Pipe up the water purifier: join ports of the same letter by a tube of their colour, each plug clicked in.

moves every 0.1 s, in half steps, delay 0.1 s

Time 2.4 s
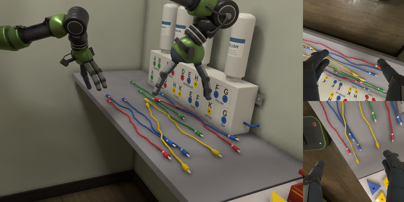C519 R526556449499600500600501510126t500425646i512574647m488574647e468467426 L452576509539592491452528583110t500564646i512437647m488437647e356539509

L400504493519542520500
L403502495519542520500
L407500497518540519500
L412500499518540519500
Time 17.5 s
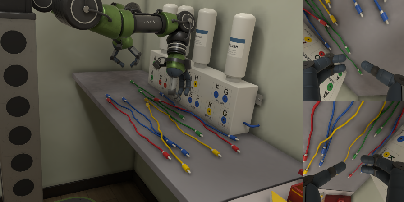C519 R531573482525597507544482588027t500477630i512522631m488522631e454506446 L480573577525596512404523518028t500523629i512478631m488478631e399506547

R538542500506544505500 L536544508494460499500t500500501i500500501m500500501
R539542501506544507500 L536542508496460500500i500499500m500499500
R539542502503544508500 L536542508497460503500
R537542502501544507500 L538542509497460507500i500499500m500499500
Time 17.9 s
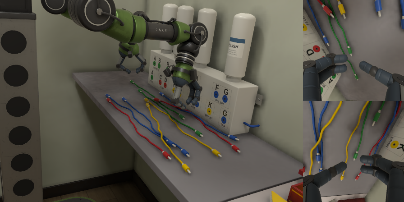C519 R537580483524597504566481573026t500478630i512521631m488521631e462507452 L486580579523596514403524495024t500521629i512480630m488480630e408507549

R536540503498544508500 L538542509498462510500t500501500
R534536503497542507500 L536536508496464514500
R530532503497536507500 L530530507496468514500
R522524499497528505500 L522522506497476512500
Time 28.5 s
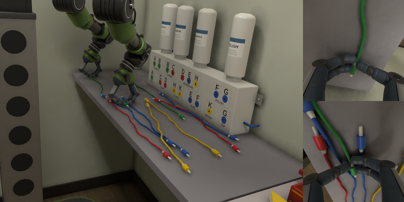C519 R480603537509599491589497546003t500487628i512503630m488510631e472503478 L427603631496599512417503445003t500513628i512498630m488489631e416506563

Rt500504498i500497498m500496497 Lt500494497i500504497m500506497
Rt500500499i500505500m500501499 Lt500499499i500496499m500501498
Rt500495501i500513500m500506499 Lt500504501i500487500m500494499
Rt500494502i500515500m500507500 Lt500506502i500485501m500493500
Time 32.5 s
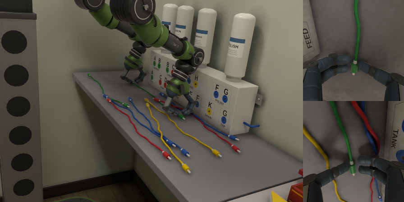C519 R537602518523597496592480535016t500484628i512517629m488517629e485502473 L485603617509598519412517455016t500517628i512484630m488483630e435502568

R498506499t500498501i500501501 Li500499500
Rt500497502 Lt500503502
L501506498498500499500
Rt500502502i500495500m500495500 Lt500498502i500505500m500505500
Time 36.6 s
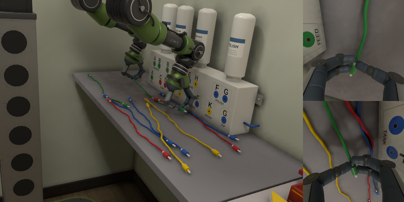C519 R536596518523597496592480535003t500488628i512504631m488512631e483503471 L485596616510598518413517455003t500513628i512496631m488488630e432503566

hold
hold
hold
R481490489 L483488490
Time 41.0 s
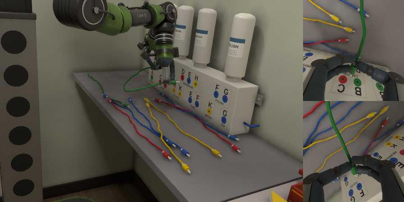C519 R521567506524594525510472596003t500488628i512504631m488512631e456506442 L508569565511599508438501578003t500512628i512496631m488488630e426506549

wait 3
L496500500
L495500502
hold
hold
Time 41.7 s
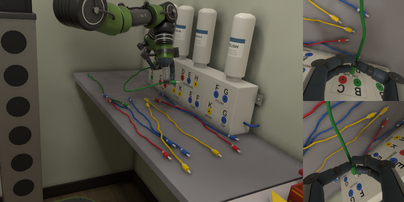C519 R521567506523594525510472596003t500488628i512504631m488512631e456506442 L508569565511599508438501579003t500512628i512496631m488488630e426506549

hold
hold
B501503500
B502513499
B504527498
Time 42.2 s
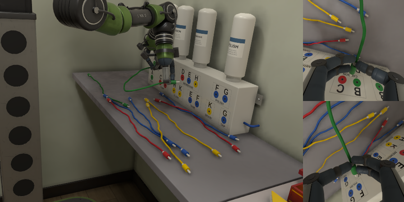C519 R521567506523594525510472596003t500488628i512504631m488512631e456506442 L508569565511599508438501579003t500512628i512496631m488488630e426506550

B506540497
B508550496
B509556496
B510558496
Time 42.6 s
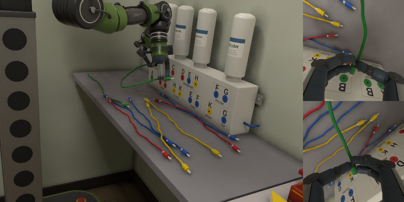C519 R515567520523594525511472595003t500488628i512504631m488512631e450506457 L503569580511599508439501579003t500512628i512496631m488488630e421506565

R499500497 B509555496
B508548496
B506538497
L500498491502500501500 B504527498
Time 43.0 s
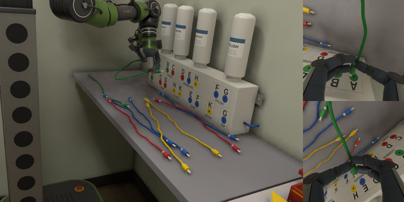C519 R507567544524594524512473596003t500488628i512504631m488512631e441506480 L495570603512599507440502580003t500512628i512496631m488488630e414506588

B502513499
L501498494
hold
hold
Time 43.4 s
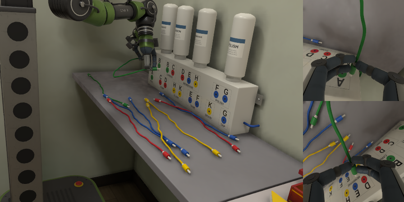C519 R505567550524594524512473595003t500488628i512504631m488512631e438506486 L493570609511599507440501580003t500512628i512496631m488488630e412506595

hold
hold
hold
hold
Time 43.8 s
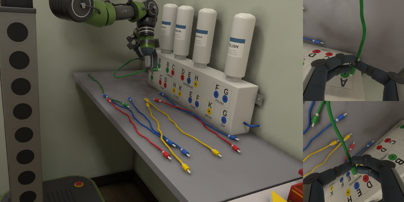C519 R505567549524594524512472595003t500488628i512504631m488512631e439506486 L494570608511599508440501580003t500512628i512496631m488488630e412506595

hold
hold
L500536496
R499498497 L502574496
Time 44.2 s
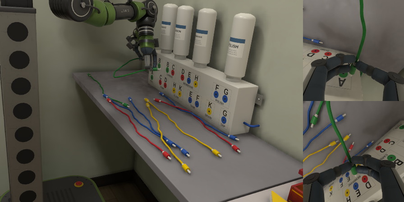C519 R505567549524594524512472595003t500488628i512504631m488512631e439506486 L493570609511599507440501580003t500512628i512496631m488488630e412506595

R499498497 L502598496
L503598497t500495498i500506497m500505498
L503582499t500494497i500507496m500506497
R499498497 L503566499t500492496i500508495m500507496
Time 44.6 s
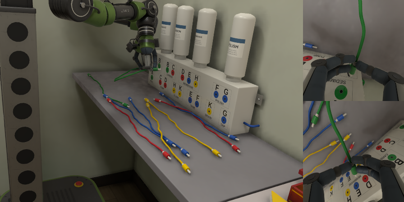C519 R505567549524594524512472595003t500488628i512504631m488512631e438506486 L494583608511599508440500580003t500512628i512496631m488488630e415505594

L503544499t500491495i500509495m500508496
L502528501t500490494i500510494m500509495
hold
Lt500493496i500508495m500507496
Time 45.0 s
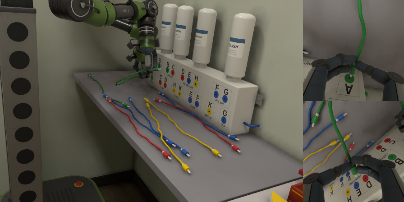C519 R505567549524594524512472595003t500488628i512504631m488512631e438506486 L495592608511599508440501580002t500512628i512497631m488488630e419504594

L500500500
hold
hold
hold
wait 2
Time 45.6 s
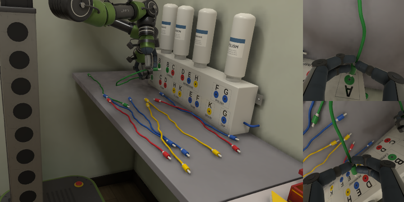C519 R505567549524594524512472595003t500488628i512504631m488512631e438506486 L495593608511599508440501580002t500512628i512497631m488488630e420504594

R497500501
hold
hold
R497498501
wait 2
L503500503
L510500507497500501500
L515500509
L515500509
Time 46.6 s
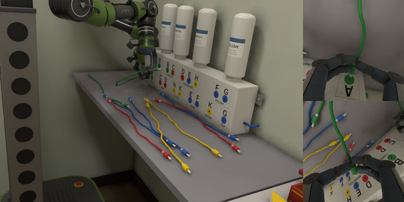C519 R505567549524594524512472595003t500488628i512504631m488512631e438506486 L496593609511599507440501580002t500512628i512497631m488488630e421504594

L514502509
L510504507
L510504507
L511502505
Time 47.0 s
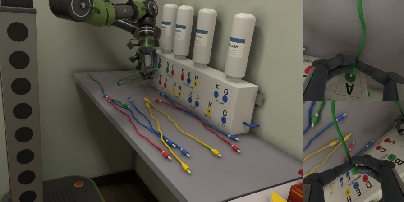C519 R505567549524594524512472595003t500488628i512504631m488512631e438506486 L498594610511599506440501580002t500512628i512497631m488488630e424503595

L513500506
L511498505
L507498503
Lt500491495i500509494m500508496
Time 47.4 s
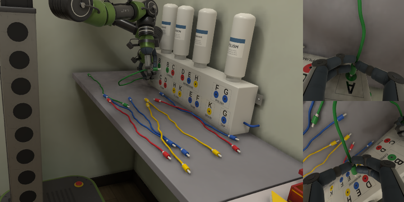C519 R505567549524594524512472595003t500488628i512504631m488512631e438506486 L500594611511599506440501580002t500512628i512497631m488489630e427502595

Lt500490494i500510494m500509495
Lt500489493i500511493m500510495
hold
hold
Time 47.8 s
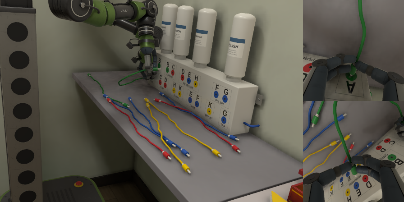C519 R505567549524594524512472595003t500488628i512504631m488512631e438506486 L500594611511599506440501580002t500512628i512497631m488489630e427502595

L505498503
L511498505m500510494
L516496508
L522494510
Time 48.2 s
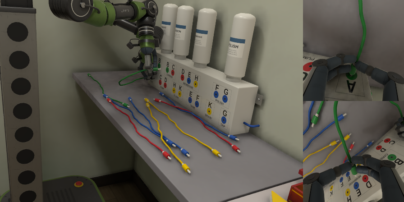C519 R505567549524594524512472595003t500488628i512504631m488512631e438506486 L501594612511599506440501580002t500512627i512497631m488489631e428501595

L525494512501500498500
L527494513501502498500
L522496510500508500500
L520496509500514500500
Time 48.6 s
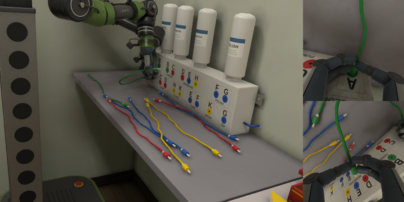C519 R505567549524594524512472595003t500488628i512504631m488512631e438506486 L502594613510599506440501580002t500512627i512497631m488489631e430501595

L520496509500514500500
L518498508
L512498503499496497500
L501498498500488496500
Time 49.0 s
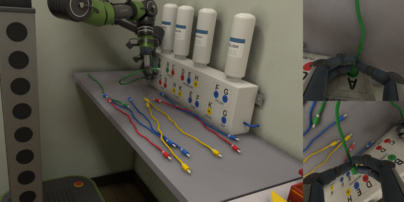C519 R504566549524594524512472595003t500488628i512504631m488512631e438506486 L502594613509599506445500584002t500512627i512497631m488489630e430501595

L497498497500488496500
L494500495501492498500
L494500495
hold
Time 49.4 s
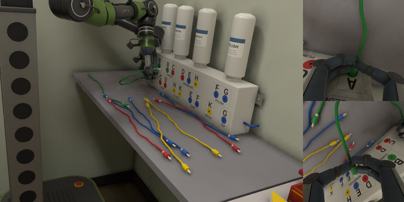C519 R505567549524594524512472595003t500488628i512504631m488512631e438506486 L502594612511599507441501580001t500512627i512497631m488489631e429501595

hold
L495498497
L495496497t500494497i500503496m500505496
L495490497t500503500i500491499m500497498
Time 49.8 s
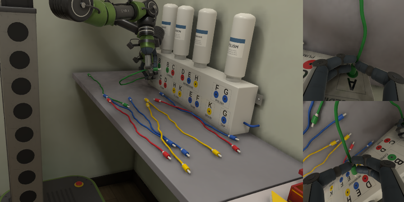C519 R505567549524594524512472595003t500488628i512504631m488512631e438506486 L502594612511599507440501580001t500512627i512497631m488489631e428501595

R497498501 L490482498t500510502i500483500m500491500
R496500509500498500500 L479472497496498498500t500511503i500483500m500490501
R494500523500494500500 L467466500495494496500t500509502m500492501
R491502549499490502500 L448466507490488493500t500504501i500495500
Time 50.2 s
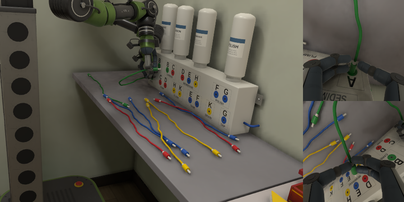C519 R505567549524594524512472595003t500488628i512504631m488512631e438506486 L501592612511599506440502580018t500519629i512484630m488483630e426502595

R486504573499484502500 L436468514485484491500t500501500
R482506600498476504500 L423472524480478486500
R478506620497472505500 L416476534477474483500
R476506632497468505500 L414480539476470480500
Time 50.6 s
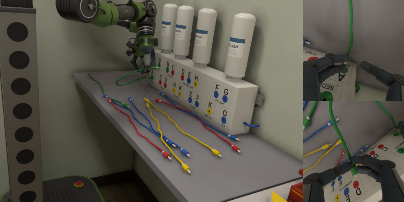C519 R504567557522594525506473596003t500488628i512504631m488512631e444506491 L493587613515599501435509575026t500522630i512479631m488479631e412506596

R476506639496468505500 L414482542477470478500
R476506639489468504500t500505498m500494497 L417484541478470477500
R475506634485468504500t500506496i500493495m500493496 L420484540478470477500
R478510624479470502500t500508496i500492495m500492496 L427486539480472477500
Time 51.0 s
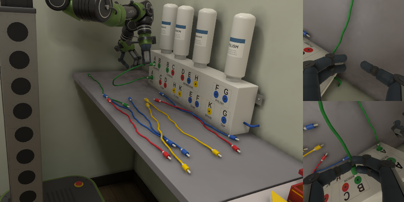C519 R499569582514596525488476596003t500488628i512504631m488512631e452506507 L478583620529595490425529559026t500522630i512479631m488479631e393507595

R482512611474474499500t500509495i500491494m500491495 L434486533483476479500
R487516591475480497500t500510494i500490493m500490494 L449488525488482483500
R493516567476486495500t500511493i500489493m500489494 L461492517492486488500
R497518540482492496500 L478494510
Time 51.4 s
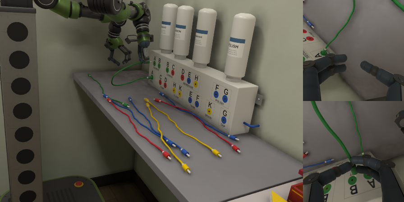C519 R496571601511598514473490596002t500488628i512504631m488512631e458501530 L467581626542590485422544544026t500522630i512479631m488479631e382505588

R500514520488496497500t500510495i500490494m500491495 L488498503
Rt500507496i500492495m500493496 L496498500501498498500
R500504500
Rt500508496
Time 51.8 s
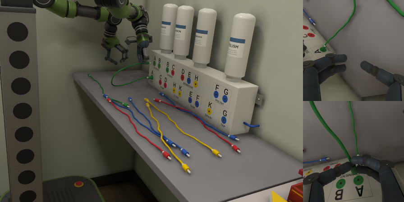C519 R496574607512599505469499595002t500488628i512503631m488511631e460496540 L464581627545588486422547541026t500522630i512479630m488479631e380505586

Rt500505498i500495496m500495497
hold
hold
hold
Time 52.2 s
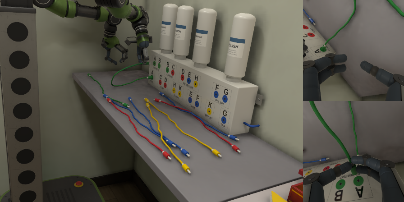C519 R496574607512599505469499595002t500488628i512504631m488511631e460496540 L464581627545588486422547541026t500522630i512479630m488479631e380505586

L499498497
R502498496 L500498496
hold
L500498496
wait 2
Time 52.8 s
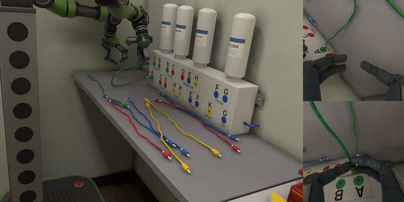C519 R496574607512599506469499595002t500488628i512504631m488511631e460496540 L464581627545588486422547541026t500522630i512479630m488479631e380505586

R506500501497494501500
R513498506497490501500
R518498508497492501500
R518498508
R515502507
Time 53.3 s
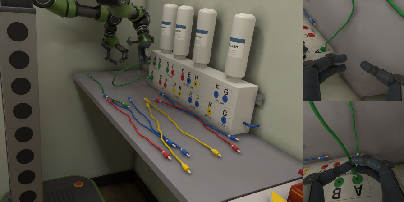C519 R497574607512599505466499594002t500488628i512504631m488511631e461495542 L464580627545588486422547541026t500522630i512479630m488479631e380505586

R513504506
R512504503
R512502503
R511498505
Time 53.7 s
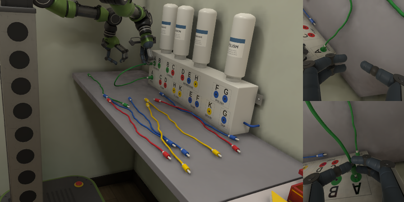C519 R500575609511599504465500594002t500488628i512504631m488511631e463493545 L464581627545588486422547541026t500522630i512479630m488479631e380505586

R511498505
R509498504t500506497i500493495m500494496
Rt500507496i500492495m500493496
Rt500508495i500491494m500492495
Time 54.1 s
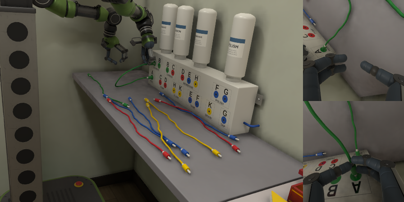C519 R501575610512599504465500594002t500488628i512504631m488511631e464492546 L464580627545588486422547541026t500522630i512479630m488479631e380505586

Rt500510495i500490494m500491495
R503498499t500511493i500489493m500490494
hold
R506498501
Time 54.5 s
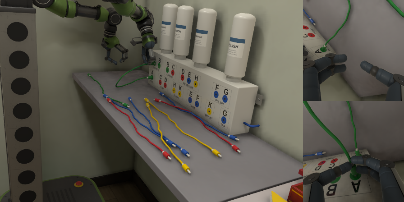C519 R502575610512599504465500594002t500488628i512503631m488511631e464492546 L464580627545588486422547541026t500522630i512479630m488479631e380505586

R512498503
R516498508m500489494
R522496510
R525494512
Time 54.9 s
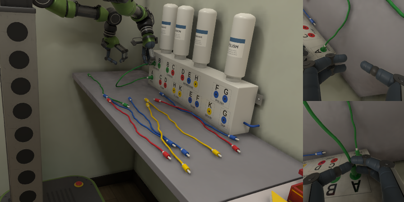C519 R502575610511599504465500594002t500488628i512503631m488511631e464491547 L464580627545588486422547541026t500522630i512479630m488479631e380505586

R529494513
R524496511500498500500
R524496511503494499500
R524496509503492499500
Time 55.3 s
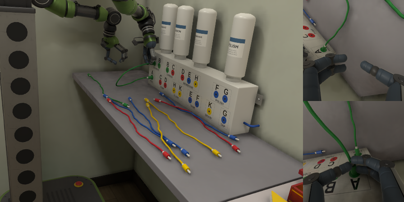C519 R503575611511599504465501594002t500489627i512503631m488511631e465490549 L464580627546588486422547541026t500522630i512479631m488479631e380505586

R524498509
R519498507
R508498502503504499500
R501498498502508501500
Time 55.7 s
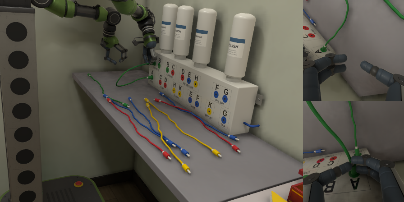C519 R503575611511599504462500592002t500489627i512503631m488511631e465490548 L464580627546588486422547541026t500522630i512479631m488479631e380505586

R497500497500506500500
R495500496
hold
hold
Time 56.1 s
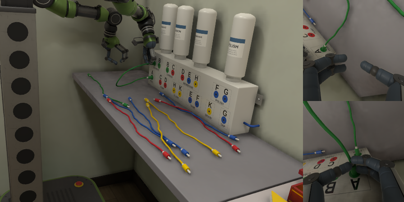C519 R503575611512599504465500594002t500489627i512503631m488511631e465491547 L465581627545588486422547541026t500522630i512479631m488479631e380505586

hold
R497498497t500509495i500492494m500491495
R497494497t500502498i500502497m500498497
R494486495t500493501i500514499m500507499
